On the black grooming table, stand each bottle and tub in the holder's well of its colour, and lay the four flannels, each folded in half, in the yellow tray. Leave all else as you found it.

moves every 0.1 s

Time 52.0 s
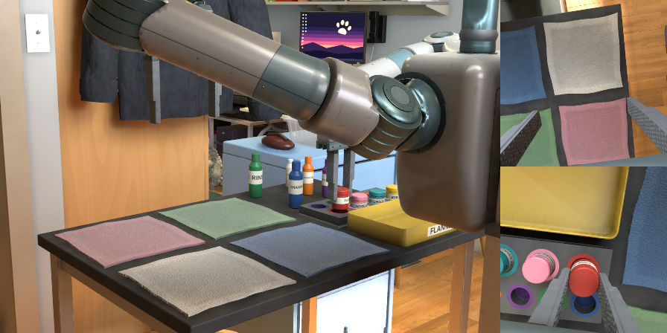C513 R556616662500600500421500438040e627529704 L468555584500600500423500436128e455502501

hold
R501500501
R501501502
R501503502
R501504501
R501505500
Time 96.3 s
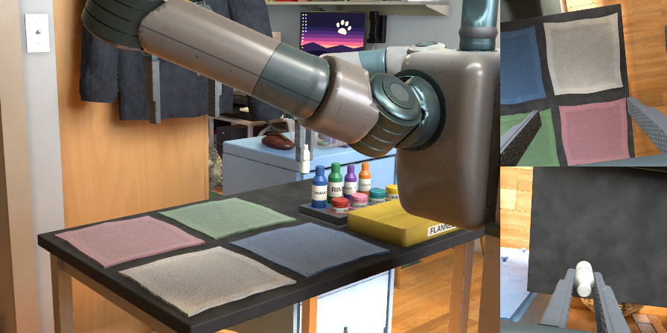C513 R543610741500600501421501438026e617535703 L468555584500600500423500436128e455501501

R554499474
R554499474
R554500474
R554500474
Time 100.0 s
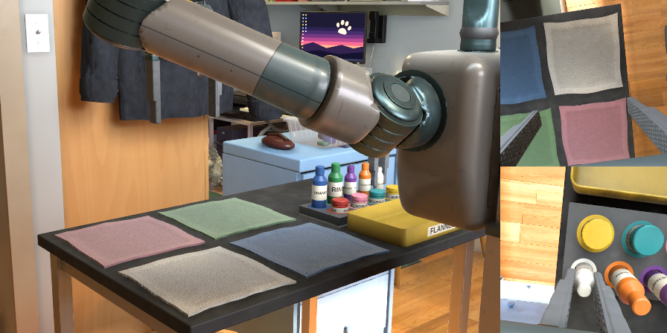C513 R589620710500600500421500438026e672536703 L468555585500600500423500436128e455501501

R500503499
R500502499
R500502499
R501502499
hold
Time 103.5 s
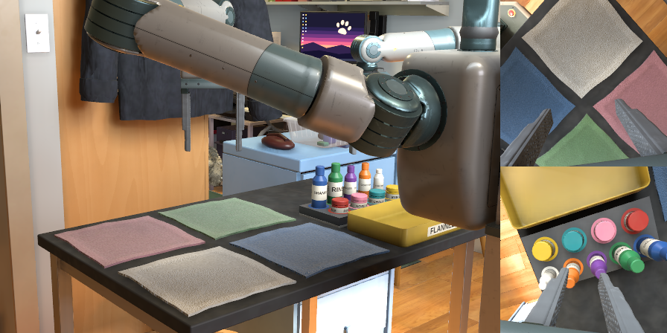C513 R573594691500600500402500480045e657522704 L481574599500600500400500498093e451505519

R474502466500523501500e464493501 L512516511500519500500
R474502466500523501503e464492500 L512516511500519500495
R474502466500523500500e461492499 L512516510500519500500
R473502466499523500500e460493498 L512516510500519500494
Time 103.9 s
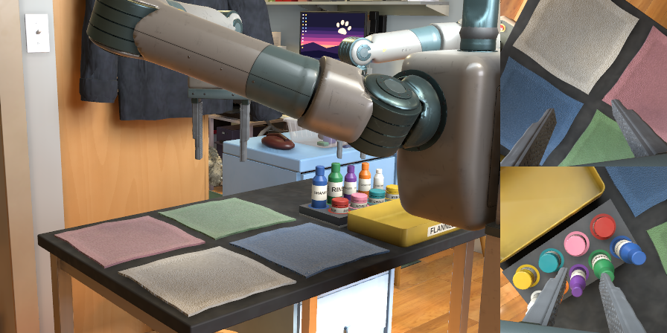C513 R564595680500600501400500507048e645518704 L485580603500600500402500520083e451507526

R473502466499523500500e460494497 L512516511501519500500
R473502466500523501503e459494495 L512516511501519500495
R474502466500523501500e460494494 L512516511500519500500
R474502466500523501500e461494493 L512516511500519500495
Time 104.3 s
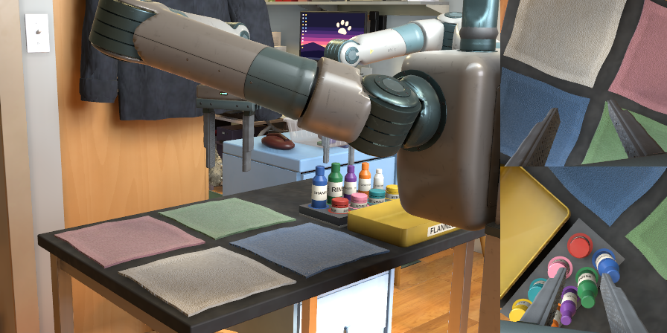C513 R555596668500600501406500533051e631516702 L489586607500600500409500541072e450509532

R474502466499523501500e460494491 L512516511500519500500
R474502467499523501503 L512516511501519500495
R473502466500522500500 L512516511501519500500
R474502467500522500500 L512516511500519500496
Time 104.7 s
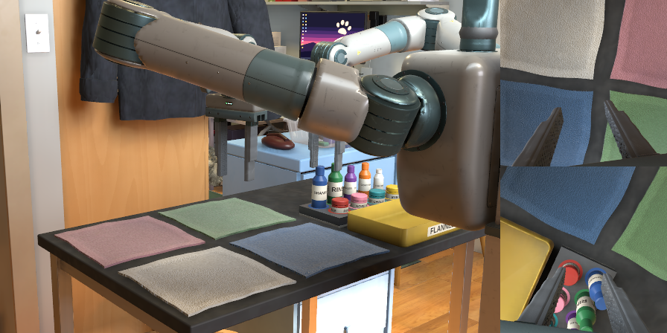C513 R546597657500600500418500557054e618513699 L493591611500600500421500561062e450512538

R475502468500521501500 L512515510500518500500
R477502471499520501500 L511514510500517500500
R482501476499516501500 L509511507500513500500
R487500482500512500503 L507508505500510500500
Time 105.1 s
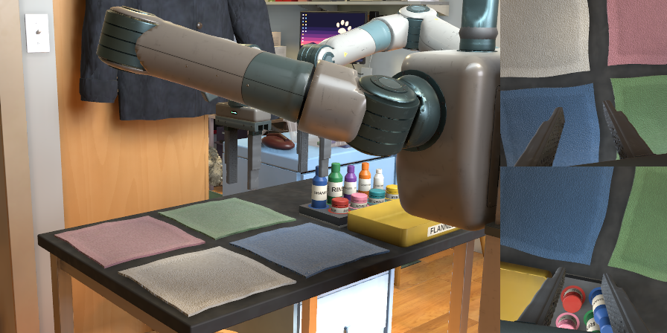C513 R538598648500600500432500573054e605512695 L496596614500600500433500574058e450515544

R493500489500507500500 L505504503
L503502501501503500497
L502500500501501500497e501499501
L501499500
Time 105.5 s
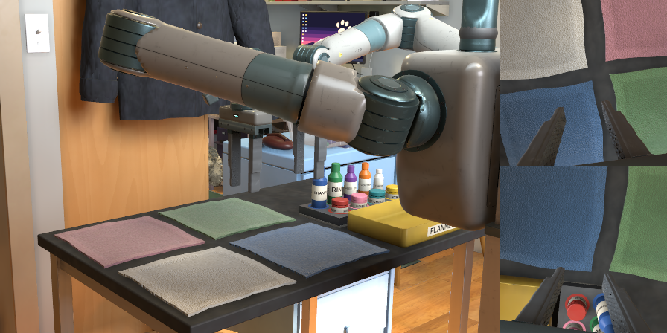C513 R535598645500600500438500579057e602512693 L497598615500600500438500579055e450516546

hold
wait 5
L502498499
R502499500
hold
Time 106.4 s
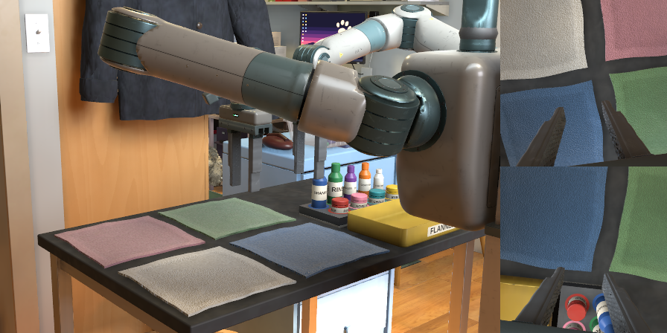C513 R535598645500600500438500579057e602512693 L497598615500600500438500579055e451515545

hold
hold
B499500500
B490500500
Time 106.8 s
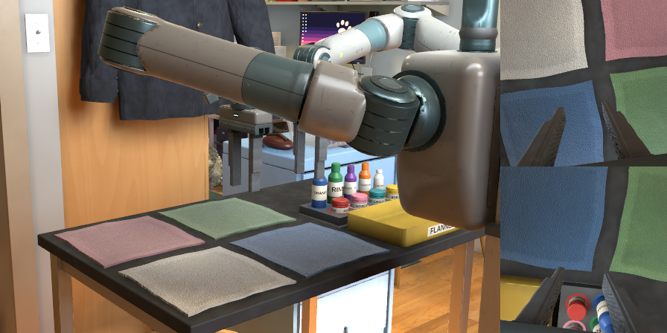C513 R535598645500600500438500579057e603512693 L497598614500600500438500579055e451515545

B475500500
L504497497500500500500 B461500500
B453500500
B453500500
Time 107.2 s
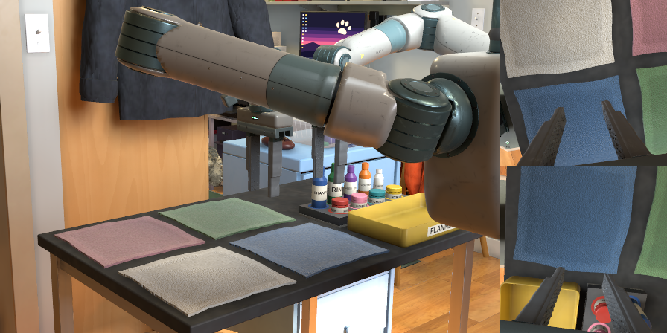C513 R547597631500600500438500579057e612511682 L509597600500600500438500579055e460515533

B461500500
B477500500
hold
L498502504
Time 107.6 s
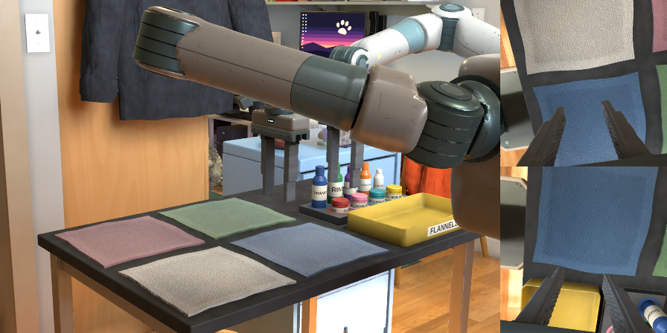C513 R553598624500600500438499579057e619512673 L515597594500600501438500579055e468515525

hold
hold
hold
hold
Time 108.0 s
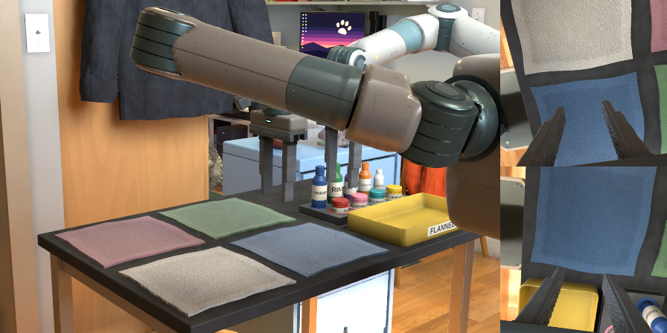C513 R552598625500600500438500579057e619512673 L514597595500600500438500579055e467515526

hold
hold
hold
hold
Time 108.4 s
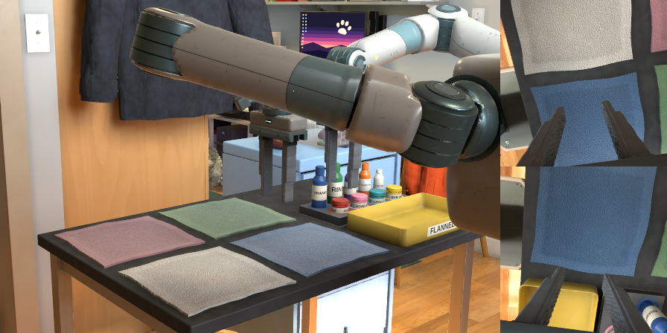C513 R552598625500600500438500579057e619512673 L514598595500600500438500579055e467515525

hold
R501507500 L501507500
R501516500 L501516500
R502528500 L502529501
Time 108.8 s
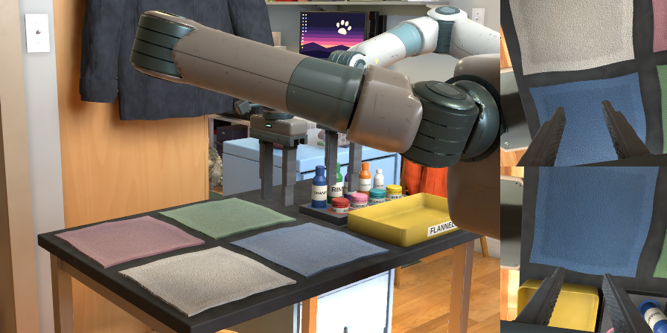C513 R552600625500600500438500579057e619513674 L514600595500600500438500579055e467516526

R502536501 L502537501
R503542501 L502542501
R503544501 L502544501e498524511
R502544500 L503544501
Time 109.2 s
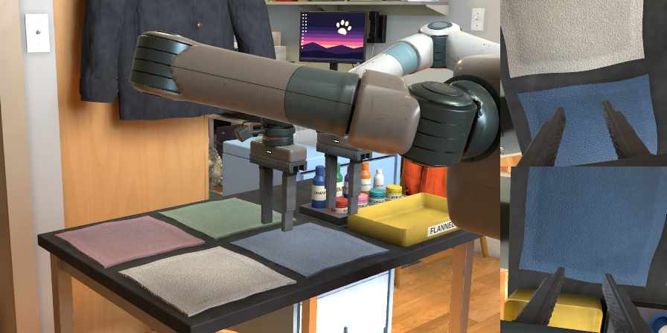C513 R552614625500600500438500579057e617522675 L514613595500600500438500579055e466524529

R502542501e495526503 L503543501
R502536501 L502536501
R502527501 L501527500
R502516500 L501516500
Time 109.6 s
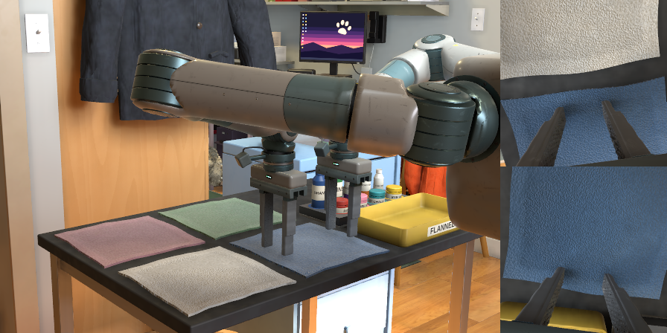C513 R553627626500600500438500579057e615530676 L515627596500600500438500579055e466532532

hold
hold
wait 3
R501500499 L501500499
R501501499 L501501499
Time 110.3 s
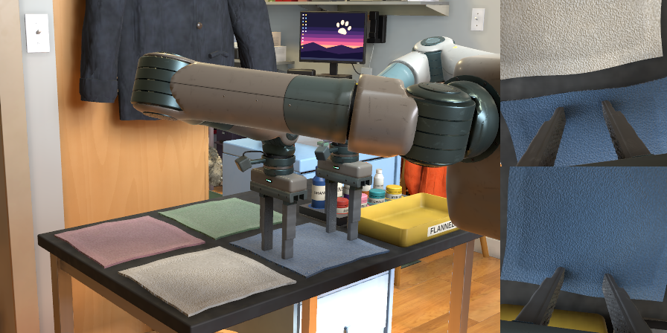C513 R553629626500600500438500579057e615531676 L515629596500600500438500579055e466533532

R501502499 L501502500
R501502500 L501502500
R501502500 L501502500
R501502500 L501502500
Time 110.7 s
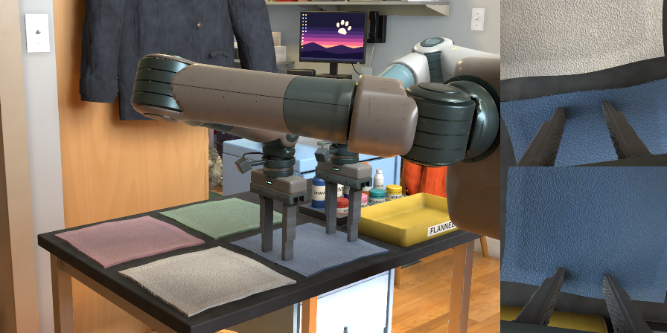C513 R553629626500600500438500579057e615532676 L515630596500600500438500579055e466534532

R501503500 L501502500
R501503500500500500497
R501502500500500500509
R501501500500500500493 L501501500500500500493
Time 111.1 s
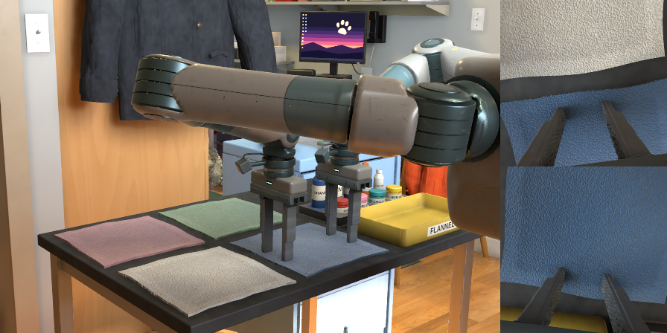C513 R553630626500600500438500579055e615532676 L515630596500600500438500579055e466534533

hold
R501502500500500500493 L501502499500500500493
hold
R501501500 L501501499
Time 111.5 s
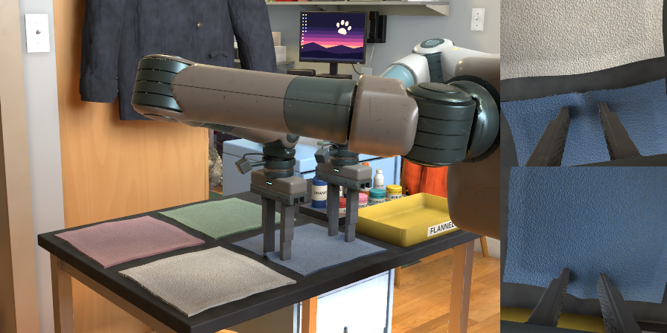C513 R553630626500600500438500579042e615532676 L515630596500600500438500579042e466534533

hold
R501501500500500500493 L501501499500500500493
hold
R501502499500500500493 L501502499500500500493
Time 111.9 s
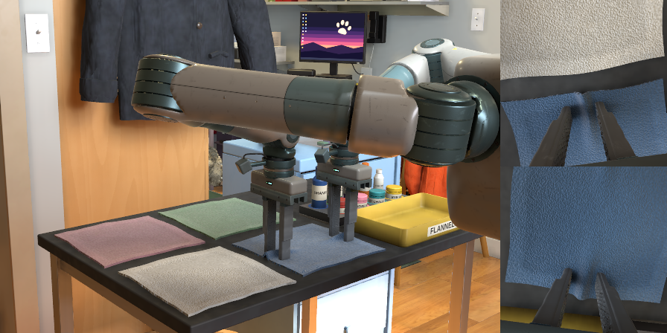C513 R553630626500600500438500579029e615532676 L515630596500600501438499579029e466534533

hold
R501501500500500500497 L501501499499500500497
hold
R501501500500500500493 L501502499500500500493
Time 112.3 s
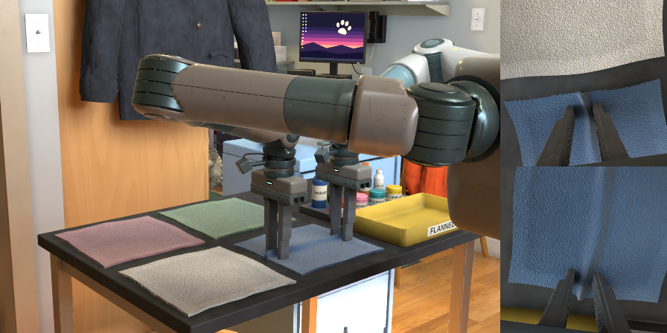C513 R553630626500600500438500579020e614532676 L515630596500600500438500579021e466534533

L501502499500500500500
R501502500500500500493 L501501499500500500493
hold
R501501500 L501502499500500500497
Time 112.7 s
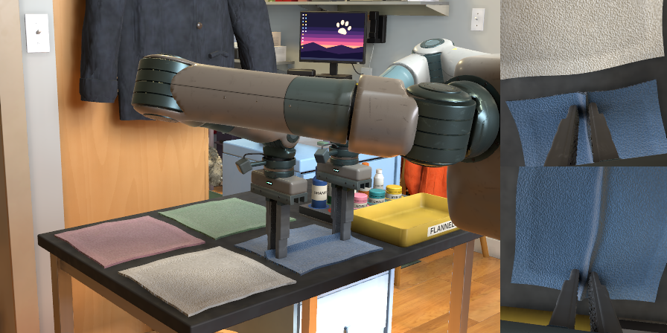C513 R553630626500600500438500579014e614532676 L515630596500600500438499579013e466534533

hold
R501501500500500500495 L502502499499500500495
hold
R501502499500500500497 L502501498499500500497
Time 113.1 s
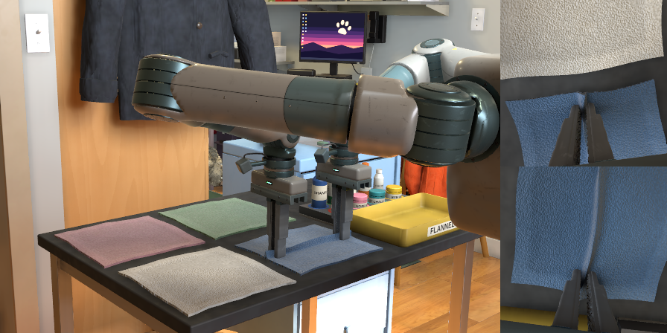C513 R553630626500600500438500579010e615532676 L515630596499600500438499579009e466534533

hold
R501501499500500500497 L502502498500500500497
hold
hold
L502501498500500499504
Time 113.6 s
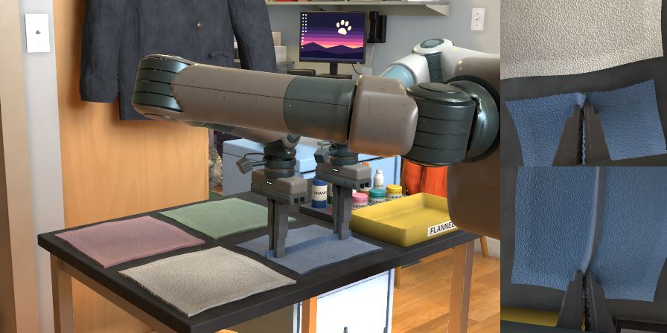C513 R553630626500600500438500579005e614532676 L515630596499600501438499579004e466534533

hold
R502501499500500501504
hold
L502502498499500500500
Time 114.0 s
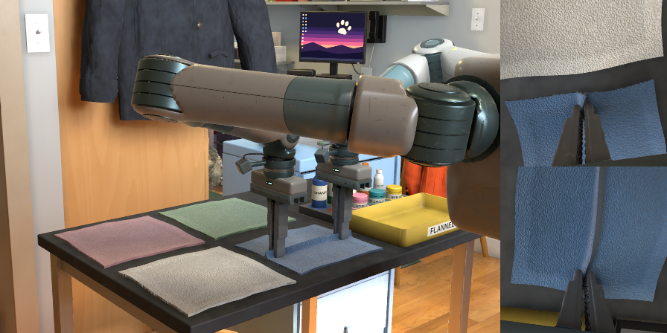C513 R553630626500600500438500579005e615532676 L515630596500600501438499579004e466534533

hold
hold
hold
hold
R501493499 L502493498
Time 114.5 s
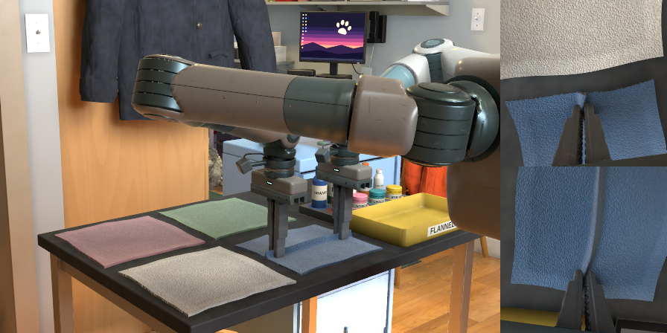C513 R553630626499600500438500579005e615532676 L515630596499600501438499579004e466534533

R501484499 L502484498
R501474499500500499500 L501473498
R501466499 L501466499
R501462500 L501462500
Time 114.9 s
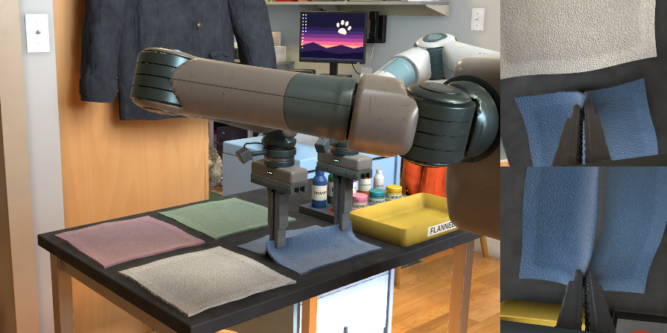C513 R553623625500600500438500579005e616528676 L515623596500600500438500579004e466530531

R501461500 L501461500
R501461500e506475498 L501461500e503477495
R501461500 L501461499e503475494
R501461499 L501461499
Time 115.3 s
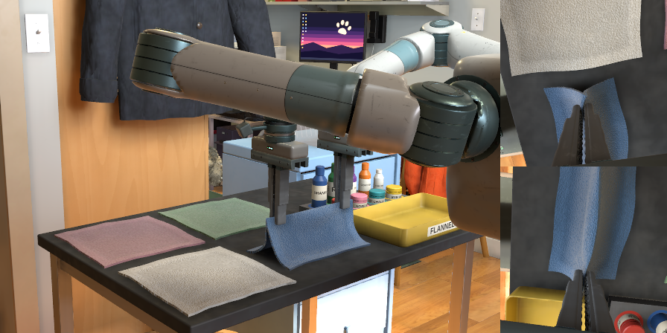C513 R553610626500600500438500579005e618520675 L515610596500600500438500579004e466522529

R501461499 L501461499499500499500
R501461499 L501461500
R501462500 L501462500
R501466500500499500500 L501466500
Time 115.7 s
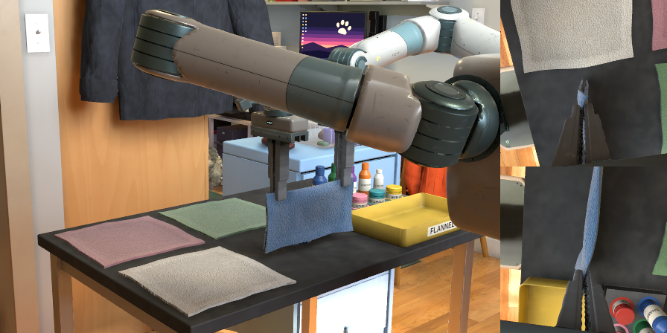C513 R553597626500600500438500579005e620512674 L515597596501600499438501579004e468515527

R502473500 L501473499
R501482499 L501483499
hold
R501497500 L501497500
